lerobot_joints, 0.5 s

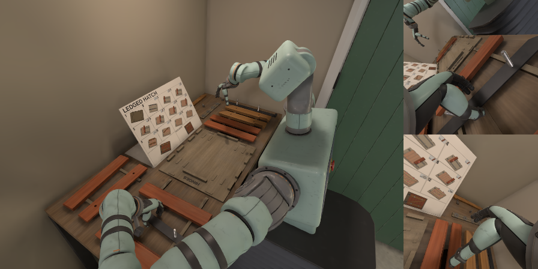R joints 82 98 -58 129 99 -100 116, 483 -343 192, 0 0 -100, 86 -50 0, 81, tips 13 -10 103, 18 89 104, 3 90 105. L joints 46 89 -48 112 140 -67 -55, 414 290 27, 0 0 -100, 6 100 0, 42, tips 13 -12 105, 18 -67 105, 4 -66 105. Torso joints 164. Base. Camera 57 564 713, 41 -68 -60, -85 -52 1
{"right_j1.pos": 82.2, "right_j2.pos": 98.4, "right_j3.pos": -58.2, "right_j4.pos": 129.0, "right_j5.pos": 99.4, "right_j6.pos": -100.3, "right_j7.pos": 116.3, "right_grip.pos": 100, "right_thumb_x.pos": 12.7, "right_thumb_y.pos": -10.4, "right_thumb_z.pos": 103.3, "right_index_x.pos": 17.8, "right_index_y.pos": 89.1, "right_index_z.pos": 104.2, "right_middle_x.pos": 3.4, "right_middle_y.pos": 89.7, "right_middle_z.pos": 105.2, "left_j1.pos": 46.4, "left_j2.pos": 88.9, "left_j3.pos": -48.2, "left_j4.pos": 112.0, "left_j5.pos": 139.7, "left_j6.pos": -67.1, "left_j7.pos": -54.9, "left_grip.pos": 52, "left_thumb_x.pos": 12.8, "left_thumb_y.pos": -11.9, "left_thumb_z.pos": 104.8, "left_index_x.pos": 17.7, "left_index_y.pos": -66.5, "left_index_z.pos": 105.1, "left_middle_x.pos": 3.5, "left_middle_y.pos": -66.4, "left_middle_z.pos": 104.8, "t1.pos": 163.6, "forward.pos": 0.0, "left.pos": 0.0, "turn_left.pos": 0.0}

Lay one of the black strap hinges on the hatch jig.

{"right_j1.pos": 82.2, "right_j2.pos": 98.4, "right_j3.pos": -58.2, "right_j4.pos": 129.0, "right_j5.pos": 99.4, "right_j6.pos": -100.3, "right_j7.pos": 116.3, "right_grip.pos": 100, "right_thumb_x.pos": 12.6, "right_thumb_y.pos": -10.3, "right_thumb_z.pos": 103.3, "right_index_x.pos": 17.8, "right_index_y.pos": 89.0, "right_index_z.pos": 104.3, "right_middle_x.pos": 3.4, "right_middle_y.pos": 89.6, "right_middle_z.pos": 105.3, "left_j1.pos": 45.9, "left_j2.pos": 87.8, "left_j3.pos": -48.8, "left_j4.pos": 111.3, "left_j5.pos": 138.3, "left_j6.pos": -66.9, "left_j7.pos": -55.0, "left_grip.pos": 52, "left_thumb_x.pos": 13.0, "left_thumb_y.pos": -11.9, "left_thumb_z.pos": 104.9, "left_index_x.pos": 17.7, "left_index_y.pos": -66.7, "left_index_z.pos": 105.1, "left_middle_x.pos": 3.5, "left_middle_y.pos": -66.6, "left_middle_z.pos": 104.8, "t1.pos": 163.6, "forward.pos": 0.0, "left.pos": 0.0, "turn_left.pos": 0.0}
